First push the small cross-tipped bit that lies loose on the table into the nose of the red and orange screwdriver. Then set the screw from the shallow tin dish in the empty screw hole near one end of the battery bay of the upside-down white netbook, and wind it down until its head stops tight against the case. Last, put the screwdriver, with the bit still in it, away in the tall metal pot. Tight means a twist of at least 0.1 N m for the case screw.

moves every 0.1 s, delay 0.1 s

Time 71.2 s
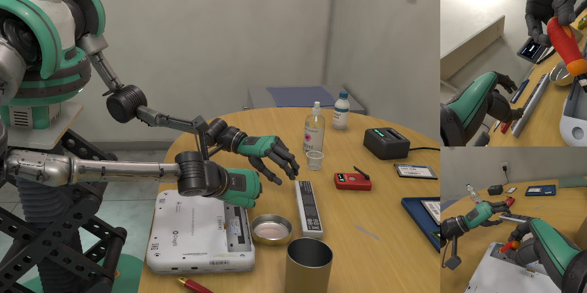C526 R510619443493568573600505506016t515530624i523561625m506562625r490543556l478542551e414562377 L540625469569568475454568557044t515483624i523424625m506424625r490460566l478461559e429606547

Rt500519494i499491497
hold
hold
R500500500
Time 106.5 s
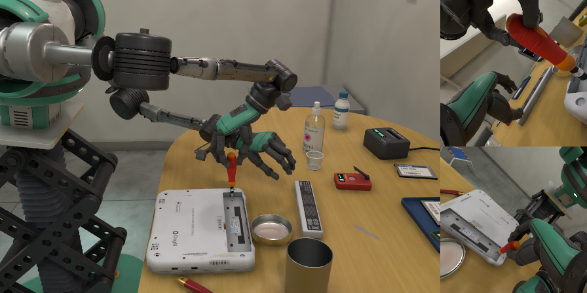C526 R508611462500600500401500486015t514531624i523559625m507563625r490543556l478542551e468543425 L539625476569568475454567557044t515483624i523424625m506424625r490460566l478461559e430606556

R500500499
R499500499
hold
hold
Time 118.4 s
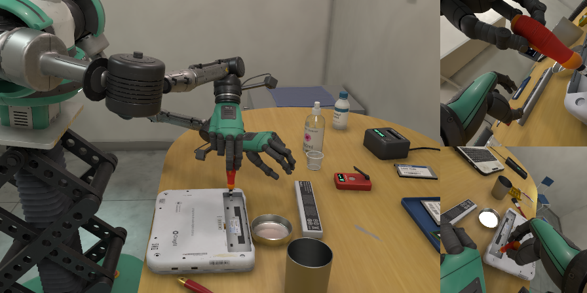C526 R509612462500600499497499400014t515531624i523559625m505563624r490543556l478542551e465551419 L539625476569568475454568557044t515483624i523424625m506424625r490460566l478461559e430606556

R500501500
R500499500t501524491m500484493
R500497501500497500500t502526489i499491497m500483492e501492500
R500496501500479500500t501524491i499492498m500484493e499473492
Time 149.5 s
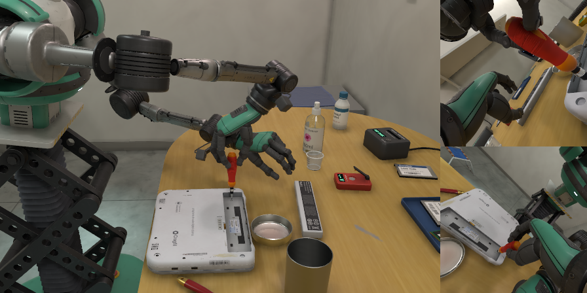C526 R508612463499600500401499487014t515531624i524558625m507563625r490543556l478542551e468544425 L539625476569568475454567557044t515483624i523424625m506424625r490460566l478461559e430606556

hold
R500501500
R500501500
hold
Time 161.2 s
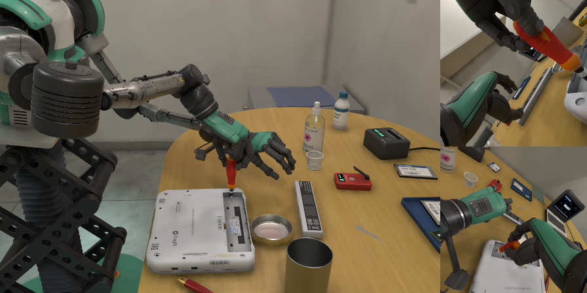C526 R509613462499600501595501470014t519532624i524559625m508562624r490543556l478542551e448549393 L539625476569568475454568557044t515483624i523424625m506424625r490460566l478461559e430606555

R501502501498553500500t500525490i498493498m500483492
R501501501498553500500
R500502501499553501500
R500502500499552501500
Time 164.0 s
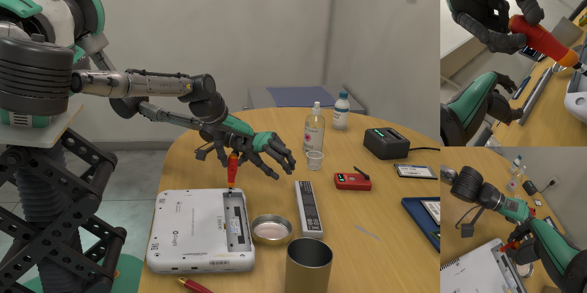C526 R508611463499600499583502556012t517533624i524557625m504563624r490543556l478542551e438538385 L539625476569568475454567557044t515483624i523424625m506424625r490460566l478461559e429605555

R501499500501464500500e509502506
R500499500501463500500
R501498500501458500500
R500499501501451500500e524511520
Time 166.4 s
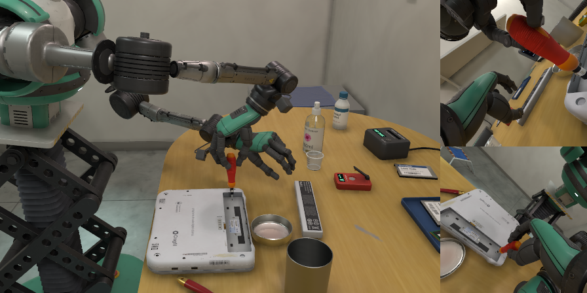C526 R508612462499600500401499486014t512532624i523558625m507564625r490543556l478542551e467545425 L539625476569568475454567557044t515483624i523424625m506424625r490460566l478461559e430606555

R499500500
R499501501t502518494m499484493
hold
R499501501
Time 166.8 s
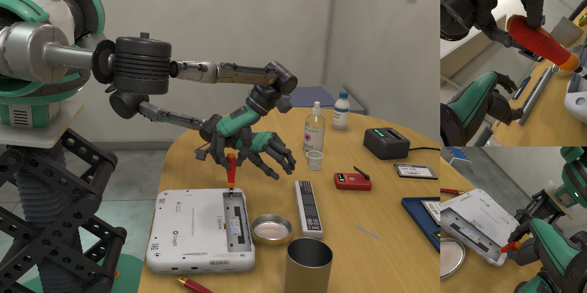C526 R508612462499600500401499486014t512531624i523558625m507564625r490543556l478542551e467545425 L539625476569568475454567557044t515483624i523424625m506424625r490460566l478461559e430606555

hold
R500501500
hold
R500501500
Rt503521493i500497499m498483492
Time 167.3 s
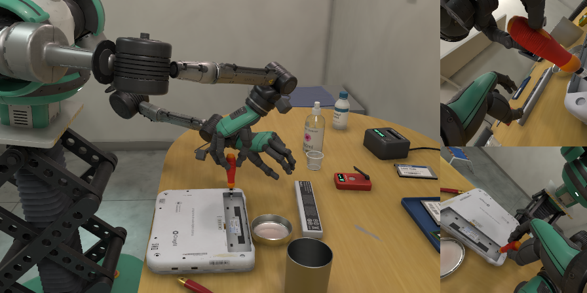C526 R508613462499600500401499486014t513531624i523558625m507564625r490543556l478542551e467545425 L539625476569568475454568557044t515483624i523424625m506424625r490460566l478461559e430606555

Rt504524491i499496498m498482491
Rt504526490i499494498m498480491
hold
hold
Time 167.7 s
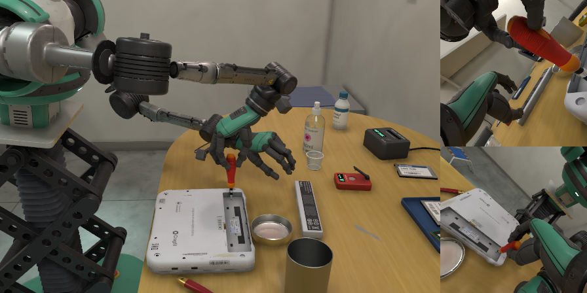C526 R508613462499600500401499486013t515532624i523558624m506564624r490543556l478542551e467545425 L539625476569568475454568557044t515483624i523424625m506424625r490460566l478461559e430606555

R500502501
R500502501500515500500
R500502501499536499500
R499502500499549499500
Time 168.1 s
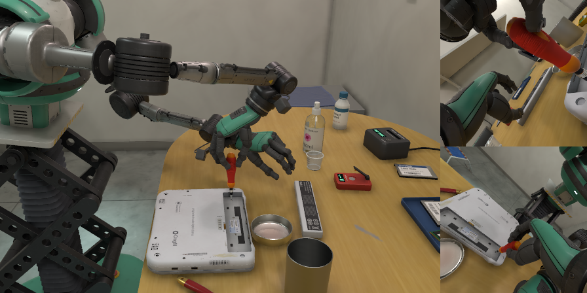C526 R508613463499600500400499494013t515532624i523558625m506563624r490543556l478542551e467546424 L539625477569568475454568557044t515483624i523424625m506424625r490460566l478461559e430606555

R498502499500553500500
R499502499500553500500
R499502500500553500500
R499502500500553500500
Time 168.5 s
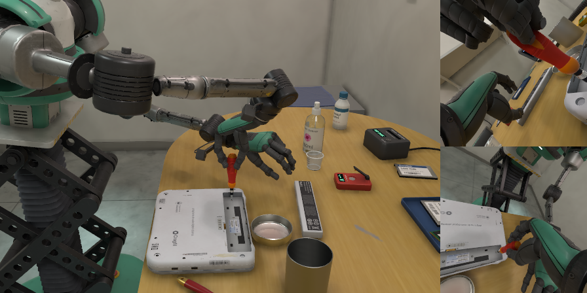C526 R508613463500600499422500563013t515532624i523557624m506563625r490543556l478542551e461548410 L539625476569568475454568557044t515483624i523424625m506424625r490460566l478461559e430606555

R499502499500554500500
R499502499500554500500
R499503499500554500500
R500503499500554500500
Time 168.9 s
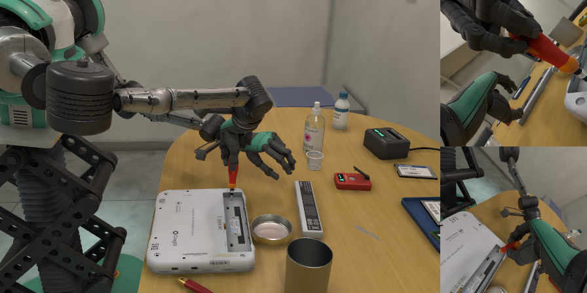C526 R508613463499600499488501599013t515532624i523557624m506563625r490543556l478542551e448548393 L539625476569568475454568557044t515483624i523424625m506424625r490460566l478461559e430606556

R500503499499553500500
R500503498499552499500
R500503498498551498500
R500502499499553499500
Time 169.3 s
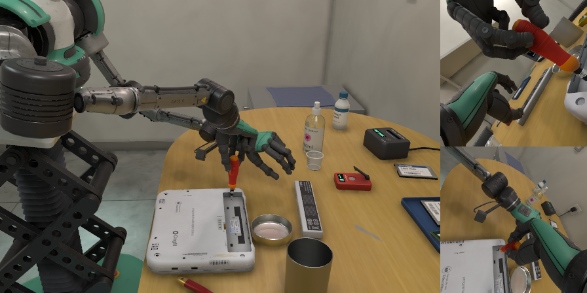C526 R508613462499600499560501580013t514531624i523557624m506563624r490543556l478542551e438545385 L539625476569568475454568557044t515483624i523424625m506424625r490460566l478461559e430606556

R500502500500556500500
R501502500500556499500
R501502500500554499500
R501502500499553499500
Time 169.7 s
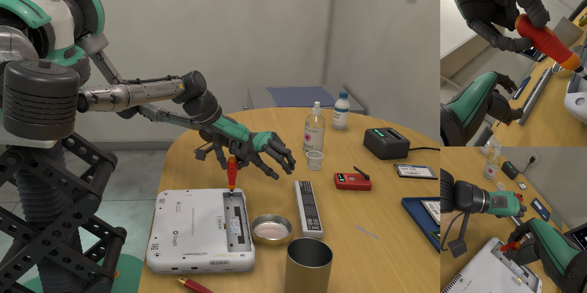C526 R508613462499600500599501514013t514531624i523557624m506563624r490543556l478542551e440547387 L539625476569568475454568557044t515483624i523424625m506424625r490460566l478461559e430606555

R501502500498553500500
R501502500498554500500t504527489i499496499
R501502500499554500500
R501502501499553500500
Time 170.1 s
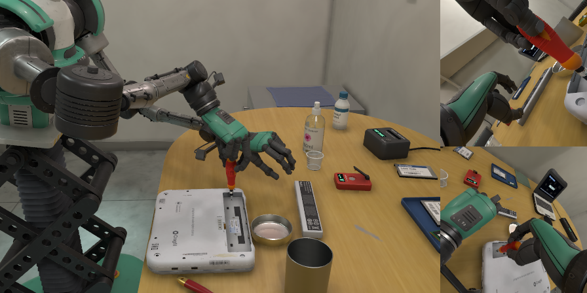C526 R509613462499600501581501441013t514532624i523557624m506563625r490543556l478542551e453552400 L539625476569568475454568557044t515483624i523424625m506424625r490460566l478461559e430606555

R500502501498553500500
R500502501498553500500
R500502501499542500500
R500502500499521500500
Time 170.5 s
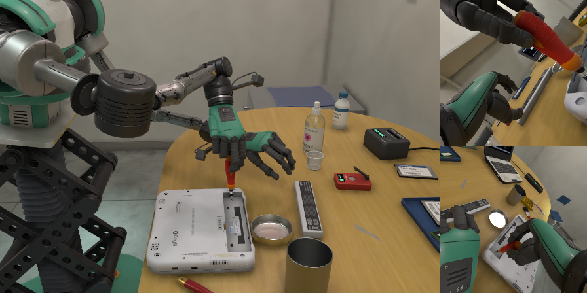C526 R509613463500600501517501401013t514532624i523557625m506564625r490543556l478542551e462555415 L539625476569568475454567557044t515483624i523424625m506424625r490460566l478461559e430606555

R499501500500506501500
hold
hold
R500500500500492500500e500493497
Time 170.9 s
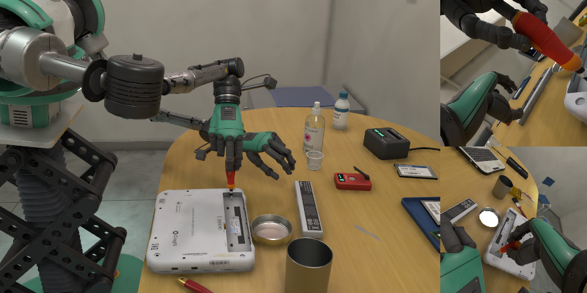C526 R509613462500600500498500400013t514532624i523557625m506564625r490543556l478542551e464552419 L539625476569568475454568557044t515483624i523424625m506424625r490460566l478461559e430606555

R500500500500486500500e499486494
R500499499500489500500e500486496
R500497500500493500500e500486497
R500497500500478500500t502522492i499495498m499482491e496483489
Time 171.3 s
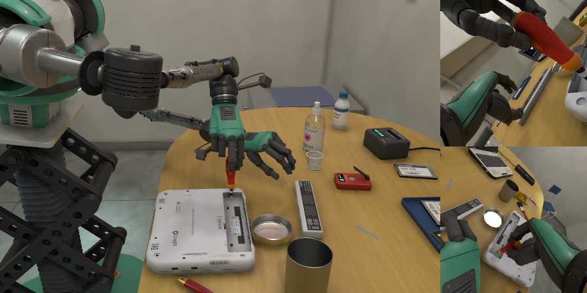C526 R509613462500600500511500401013t515532624i524558625m506563625r490543556l478542551e464548417 L539625477569568475454568557044t515483624i523424625m506424625r490460566l478461559e430605555

R500497500500459501500t501517494i499497499m500484493
R498497499501449501500t500519493m500484492e482484467
R498498500501447500500t499522492i499495498
R499498500501447500500t499524490i499493497m499483491
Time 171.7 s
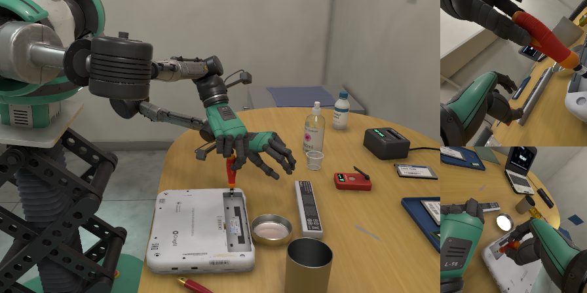C526 R509612462499600500559500419013t518532624i524559625m506562625r490543556l478542551e460541408 L539625477569568475454568557044t515483624i523424625m506424625r490460566l478461559e430606556

R499498500501447500500t499526490i499492497m500482491
R499497500501447500500t498525490
R499498501501447500500i498494498
R500499501501450501500e472498477
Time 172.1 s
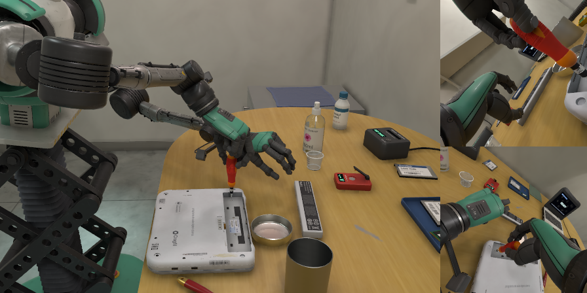C526 R509611462499600499599501484013t518532624i524558625m508562624r490543556l478542551e447539392 L539625476569568475454568557044t515483624i523424625m506424625r490460566l478461559e430606556

R500500500502452501500
R501499500502457501500
R501500499502461500500e494496496
R501499499502464500500
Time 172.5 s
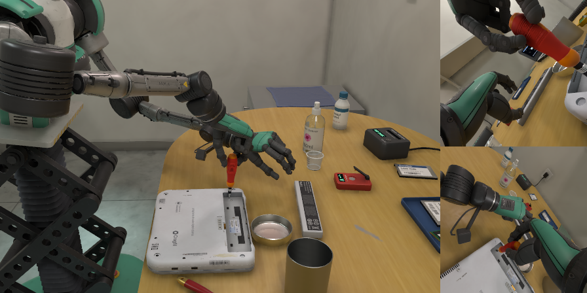C526 R508611463498600499585502552013t517532624i524558625m509563625r490543556l478542551e438539385 L539625476569568475454567557044t515483624i523424625m506424625r490460566l478461559e429605555

R501499500501464500500
R500499501501463500500e509504506
R500499500501463500500
R501498500501458500500
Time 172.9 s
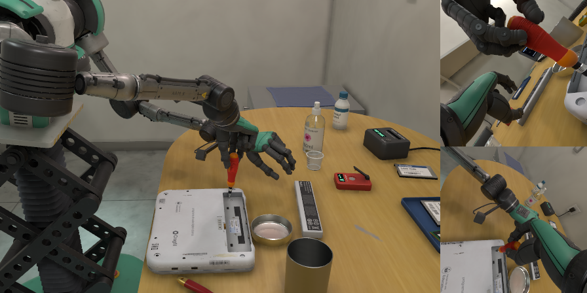C526 R508611462499600499547501588013t517532624i524558625m509563625r490543556l478542551e440539387 L539625476569568475454567557044t515483624i523424625m506424625r490460566l478461559e429605555

R500499500501450500500e525511521
R500499501502446500500
R500499501501446500500
R500500500500447500500e534504540
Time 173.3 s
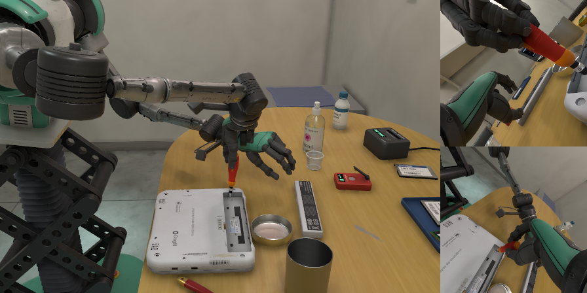C526 R509611462500600500480500598013t517532624i524558625m509563625r490543556l478542551e450543395 L539625476569568475454567557044t515483624i523424625m506424625r490460566l478461559e429605555

R500501500500447500500
R500500500500446500500t498526489i499495498m497482491
R500500500499446500500e523499544
R500501499499446500500
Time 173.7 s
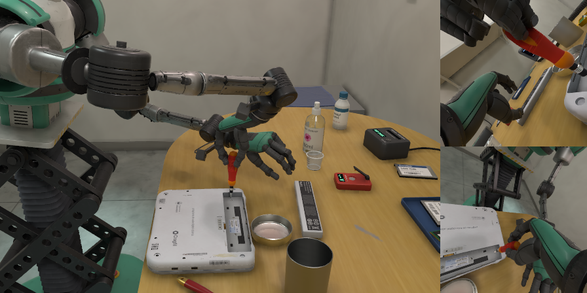C526 R508611463500600501417499555013t517532624i524558625m508563625r490543556l478542551e462545411 L539625476569568475453567557044t515483624i523424625m506424625r490460566l478461559e430606555

R500500499499448500500e513495533
R500501499499464500500
hold
Rt499524491i499497499
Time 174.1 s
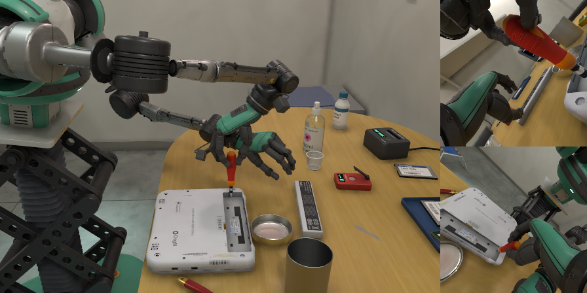C526 R508611463499600501401499490013t516532624i524558624m508563625r490543556l478542551e467544424 L539625477569568475454568557044t515483624i523424625m506424625r490460566l478461559e429606555

R500500499499500500500t498518494i500499500m498485493
hold
hold
R500501500
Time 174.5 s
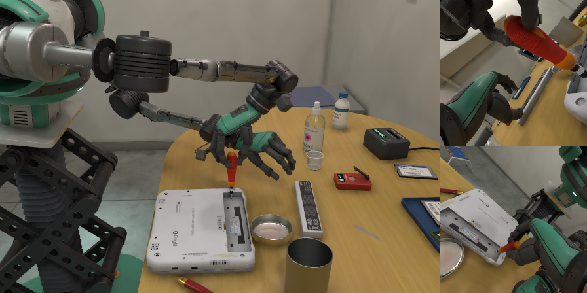C526 R508611463499600500401499487014t516531624i524558625m506563625r490543556l478542551e467544425 L539625476569568475454567557044t515483624i523424625m506424625r490460566l478461559e430606555

R500502501
R499502501t499520493m499484492
hold
Rt499521492i499498499
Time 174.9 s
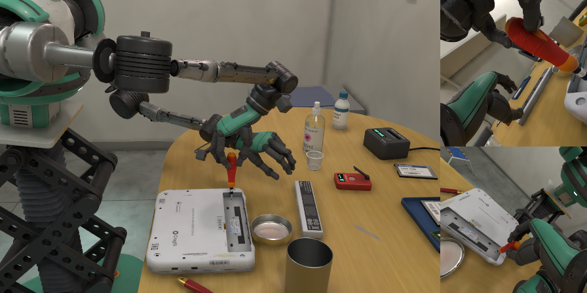C526 R508612463499600500401499487014t516531624i524558625m506563625r490543556l478542551e468544425 L539625476569568475454567557044t515483624i523424625m506424625r490460566l478461559e430606555

hold
Rt499522492i499497499m500483492
R501499499t499522492
R501499498t499523491
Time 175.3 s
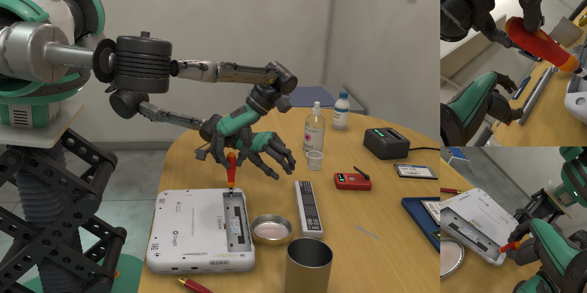C526 R508612463499600500401499487014t516532624i524558625m506563624r490543556l478542551e467544425 L539625476569568475454567557044t515483624i523424625m506424625r490460566l478461559e430606555

R501499499
hold
hold
R497498502
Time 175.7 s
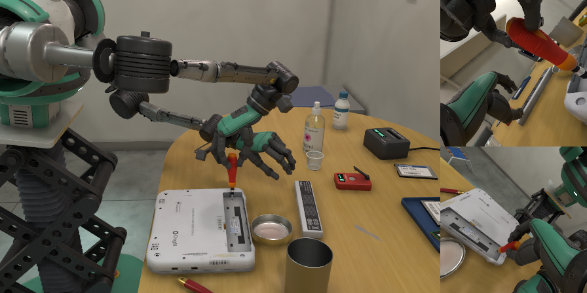C526 R509612462499600500401499487014t516532624i524558625m507563625r490543556l478542551e468544425 L539625476569568475454567557044t515483624i523424625m506424625r490460566l478461559e430606555

R495497503
R496498502
hold
hold
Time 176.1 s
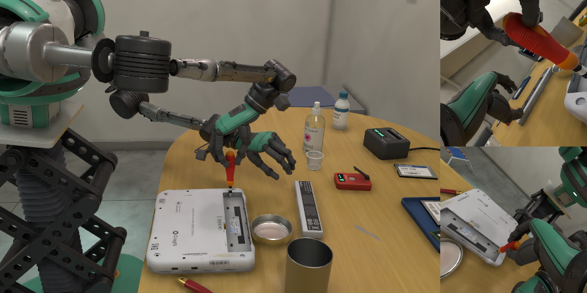C526 R507611463499600500401499487014t516532624i524558625m507563625r490543556l478542551e467544425 L539625476569568475454568557044t515483624i523424625m506424625r490460566l478461559e430606555

hold
R501501499
R502502498
R502501499
R501500500
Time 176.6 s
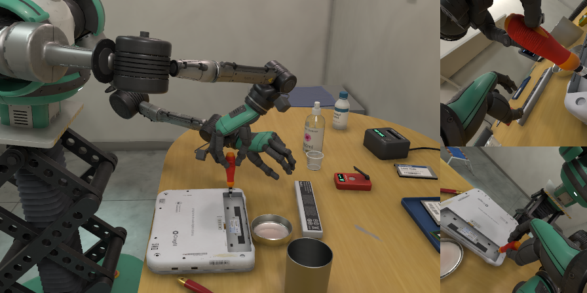C526 R508612463499600500401499488014t516532624i524558625m507563625r490543556l478542551e467544425 L539625476569568475454568557044t515483624i523424625m506424625r490460566l478461559e430606555

hold
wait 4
R500500501
hold
R500501501
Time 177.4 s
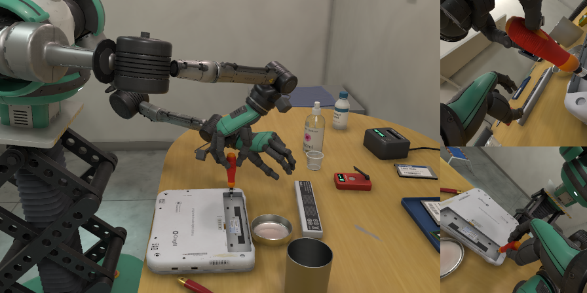C526 R508612463499600500401499487014t516532624i524558625m507563625r490543556l478542551e467545425 L539625476569568475454567557044t515483624i523424625m506424625r490460566l478461559e430606555

hold
R500501500t500523491m498482491
R499501500
hold
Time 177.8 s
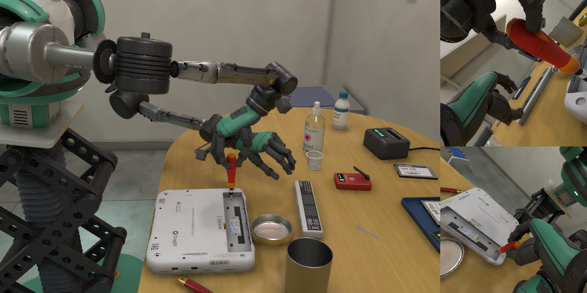C526 R508613463499600500401499487014t516532624i524558625m507563625r490543556l478542551e468545426 L539625476569568475454567557044t515483624i523424625m506424625r490460566l478461559e430606555

R500500500
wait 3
R499501500
R499502500500502500500
R500502499500514500500
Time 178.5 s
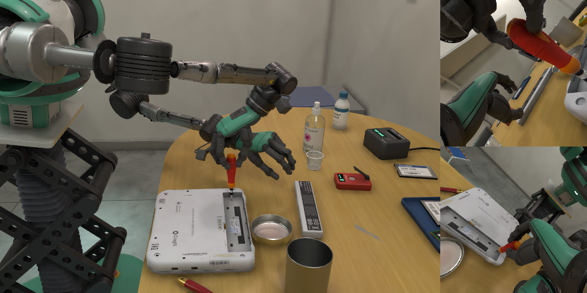C526 R508613463499600500401499487014t516532624i524558625m507563625r490543556l478542551e468545425 L539625476569568475454568557044t515483624i523424625m506424625r490460566l478461559e430606555

R500503499499527499500t500525490i499496499m498481490
R499503498499534500500t501526490m498480490
R499503498500536500500
R499502498500536500500
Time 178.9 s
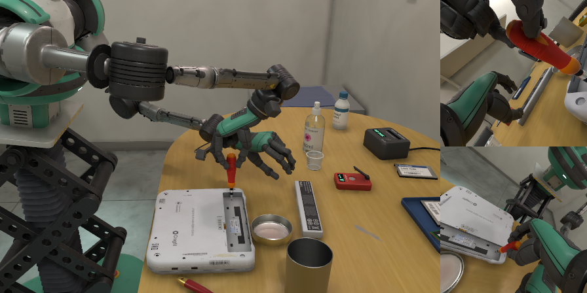C526 R508613463500600499402500519013t514532624i523557625m506564624r490543556l478542551e466547420 L539625477569568475454568557044t515483624i523424625m506424625r490460566l478461559e430606555

R500500500500489500500
hold
hold
hold
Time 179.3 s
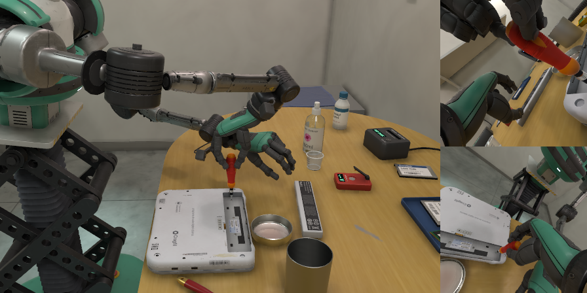C526 R508613463500600500403500523013t515532624i523558625m505563624r490543556l478542551e465548419 L539625476569568475454567557044t515483624i523424625m506424625r490460566l478461559e429606555

hold
Re501495502
hold
R500501500500506500500
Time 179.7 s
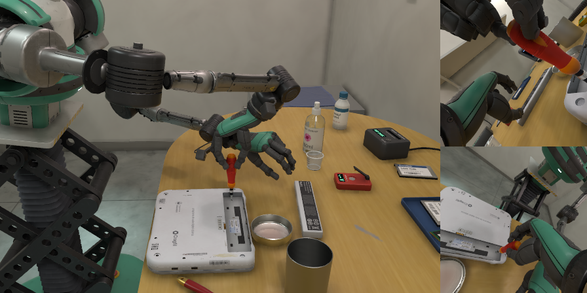C526 R508613463500600499403500523013t516532624i524558625m505563624r490543556l478542551e465547419 L539625476569568475454567557044t515483624i523424625m506424625r490460566l478461559e430605555

R499502500500514500500
R499503499500520500500
R500503498500522500500
R499504498500522500500
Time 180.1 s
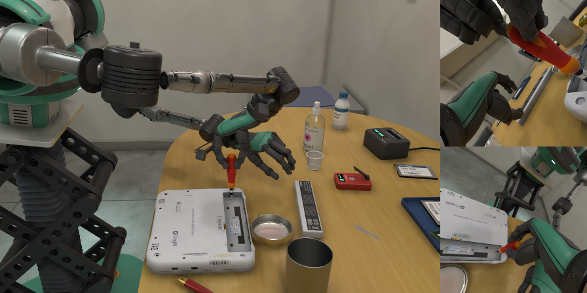C526 R508613463500600499408500539013t515532624i523558625m505563624r490543556l478542551e464547416 L539625477569568475454568557044t515483624i523424625m506424625r490460566l478461559e429605555

R499504499500521500500
R499503499500518500500
R499503498500513500500
R500504498500509500500
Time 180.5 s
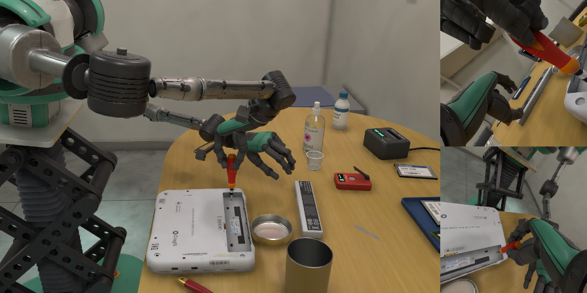C526 R508613463500600500423500564013t515532624i523558625m505563624r490543556l478542551e460548409 L539625476569568475454568557044t515483624i523424625m506424625r490460566l478461559e429605555

R500504499500507501500
R500504499499507501500
R500504499499508500500
R499504498499511500500
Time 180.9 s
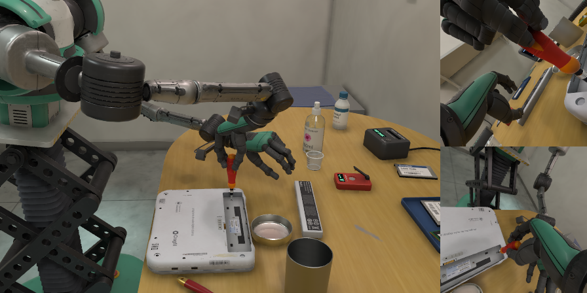C526 R507613462499600500431500572013t515532624i523558625m505563624r490543556l478542551e458548406 L539625477569568475454568557044t515483624i523424625m506424625r490460566l478461559e429605555

R499504498500517500500
R499504498500517500500
R500504499500512500500
R500504499499509500500
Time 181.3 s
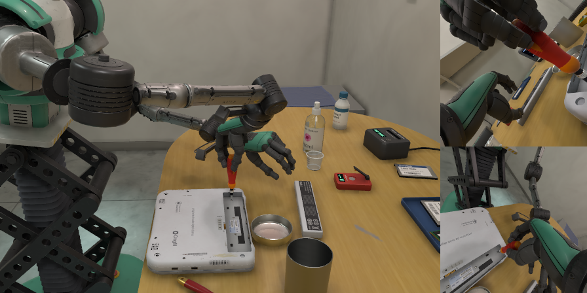C526 R507613462500600500447500585013t515532624i523558625m505563624r490543556l478542551e455549401 L539625476569568475454568557044t515483624i523424625m506424625r490460566l478461559e429605555

R500504499499508500500
R500504499500508500500
R499504499500507501500t500525490i499495498m500481491
R499505499499511501500
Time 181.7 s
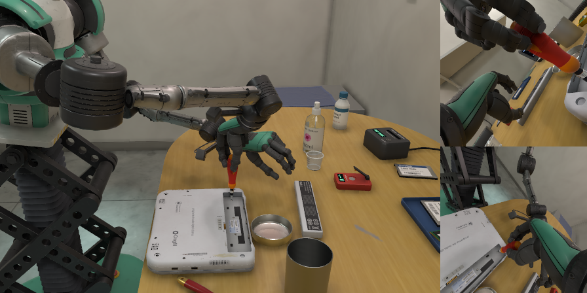C526 R508613462500600499456501590013t515532624i523558625m505563624r490543556l478542551e453549399 L539625477569568475454568557044t515483624i523424625m506424625r490460566l478461559e429605555

R499505499499517500500
R499504500499521500500
R499504499500521500500t502526490i500497499
R499504499500516500500
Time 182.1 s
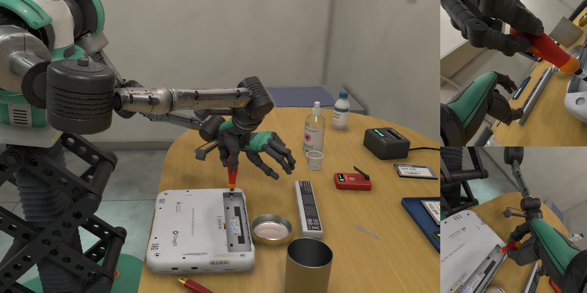C526 R507613462500600499478501597013t513532624i523557624m505563624r490543556l478542551e449548395 L539625476569568475454568557044t515483624i523424625m506424625r490460566l478461559e429605555

hold
hold
R500504499500501501500
R500505499499506501500
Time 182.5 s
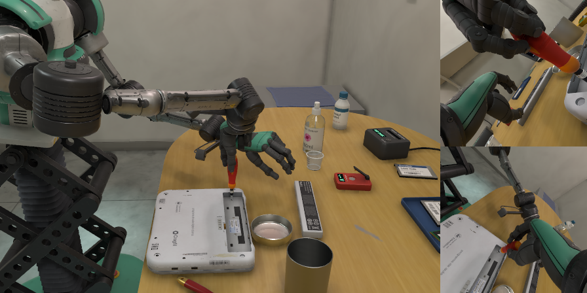C526 R507613462500600500491500600013t513532624i524557624m505564624r490543556l478542551e446548392 L539625477569568475454568557044t515483624i523424625m506424625r490460566l478461559e429605555

R500505499499515501500
R499505499499520500500t504526490
R499505499499521500500
R500505499500522500500
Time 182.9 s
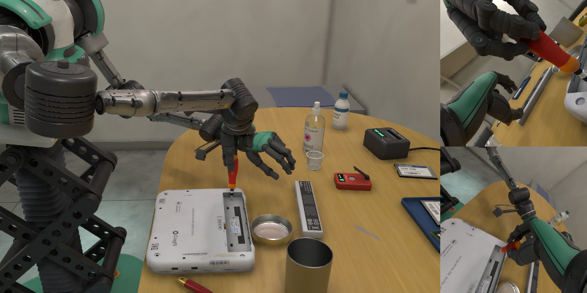C526 R507613462500600499509501600013t513532624i524557624m505564624r490543556l478542551e443548390 L539625476569568475454568557044t515483624i523424625m506424625r490460566l478461559e429605555

R500505499500522501500
R500505499499522501500
R500505499499522501500
R500505499499522500500
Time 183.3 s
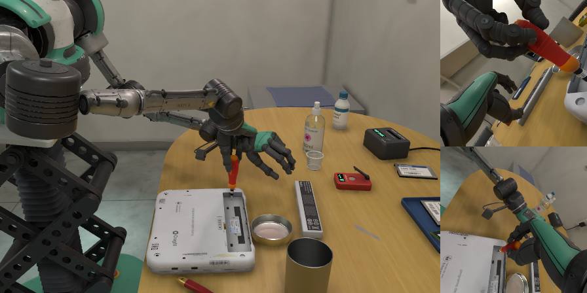C526 R508613462500600499539501592013t514532624i524557624m505563624r490543556l478542551e439546386 L539625476569568475454568557044t515483624i523424625m506424625r490460566l478461559e429605555

R500506499499522500500
R500505499500522501500
R500505499500522501500
R499505499499522500500
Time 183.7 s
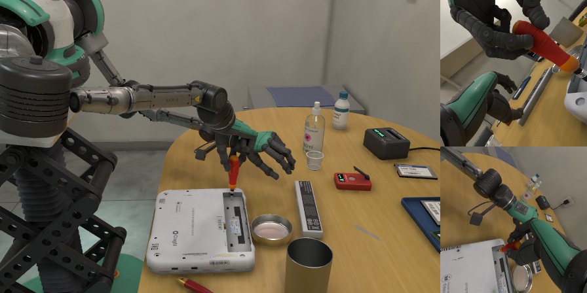C526 R508613462500600499563500578013t514532624i524557624m505563624r490543556l478542551e437545385 L539625476569568475454568557044t515483624i523424625m506424625r490460566l478461559e429605555

R499506499499522500500
R499505499499522501500
R500505499499522501500
R500505500500522500500
